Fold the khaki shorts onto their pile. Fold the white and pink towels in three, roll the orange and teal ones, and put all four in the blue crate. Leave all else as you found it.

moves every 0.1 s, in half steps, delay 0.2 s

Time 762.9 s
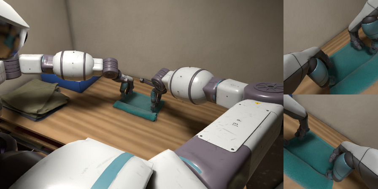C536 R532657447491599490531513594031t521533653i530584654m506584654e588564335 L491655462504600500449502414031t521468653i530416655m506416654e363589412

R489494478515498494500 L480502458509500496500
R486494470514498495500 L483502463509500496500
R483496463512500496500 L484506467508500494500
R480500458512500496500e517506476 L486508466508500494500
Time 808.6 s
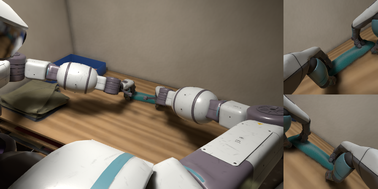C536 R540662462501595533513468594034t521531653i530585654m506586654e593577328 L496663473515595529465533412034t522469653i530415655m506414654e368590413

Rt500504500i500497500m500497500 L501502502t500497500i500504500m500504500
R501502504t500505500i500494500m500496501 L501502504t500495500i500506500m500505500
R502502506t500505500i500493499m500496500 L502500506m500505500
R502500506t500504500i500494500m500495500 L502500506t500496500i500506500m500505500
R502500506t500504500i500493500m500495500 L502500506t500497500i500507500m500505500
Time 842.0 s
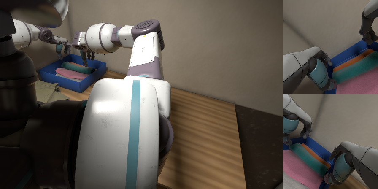C536 R419628520494598521513480597056t521519653i530596655m505596654e511552420 L373628538496598522476520405056t521480653i530404655m506403655e326564397

R500490483 L500490486
hold
hold
R501500502 L500500500
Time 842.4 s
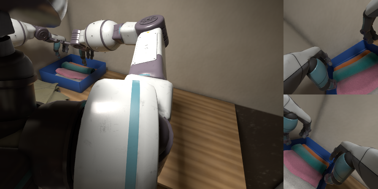C536 R419624515494597522512479597056t521519653i530596655m505596654e515547419 L373625533496597522476521405056t521480653i530404655m506403655e321561393

hold
hold
hold
R503500498t500498500i500503500m500503500 L503500500t500503500i500497500m500497500
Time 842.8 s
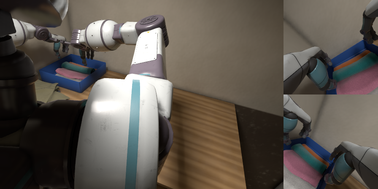C536 R419624515494597522513479597056t521519653i530596655m505596654e515547419 L373625533496597522476521405056t521480653i530404655m506403655e321561393

R509496496t500494500i500507500m500507500 L506496498t500507500i500493500m500494500
R519490492t500491500i500510500m500510500 L514490495t500510500i500490500m500491500
R527486486t500489500i500511500m500511500 L519484492t500511500i500489500m500489500
R537480479500502500500t500488500i500511500m500511500 L525480487502500499500t500512500i500489500m500489500
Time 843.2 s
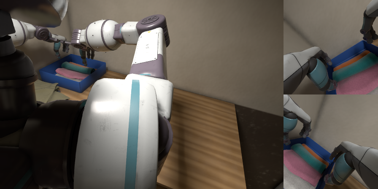C536 R421624515494597522513479597064t521516653i530600655m505600654e516547419 L373624533497597522476521405064t521484653i530400655m506399655e321561393

R546476475t500488500i500511500m500511500e548474488 L530476484t500512500i500489500m500488500e495482496
R551474471500502500500t500488500i500511500m500511500e553470485 L534472483503502500500t500512500i500489500m500489500
R555476471498502501500t500488500i500511500m500511500e558474481 L538472481t500512500i500489500m500489500
R560476470498504501500t500489499m500511500e559476480 L541474478500502500500t500511500m500489500
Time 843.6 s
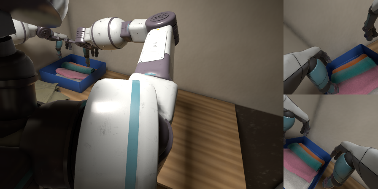C536 R429619510494597522514479597092t521502654i530614655m505614654e524543417 L379620530497597523476522405092t521498653i530386655m506385655e320558392

R560478470t500490498i500509499m500511500e558478478 L544478479499502498500t501510499i500491499m500489500
R560484467499504498500e558484478 L545486478500504500500
R560478470499504498500i500505499e556480475 L547480479502504499500i500495499
R561484469499506498500e551482476 L548484474500504497500
